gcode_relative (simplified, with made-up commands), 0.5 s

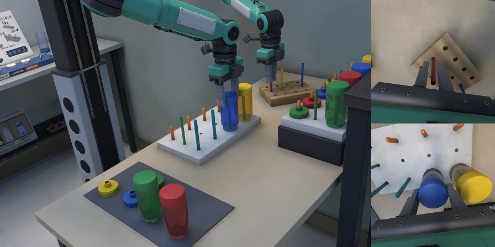R 525 69 128, 1 0 -100, 8 100 0, 55. L 513 364 83, 0 0 -100, 8 100 0, 20. Base. Camera 1153 -837 626, -60 66 -46, 78 62 -11

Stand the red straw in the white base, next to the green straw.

T1 G91 G1 X-0.2 Y0.1 Z1.0 A-0.5 B-0.2 C0.0 S70.0
T2 G91 G1 X0.3 Y0.1 Z1.4 A0.0 B0.0 C0.0 S0.0
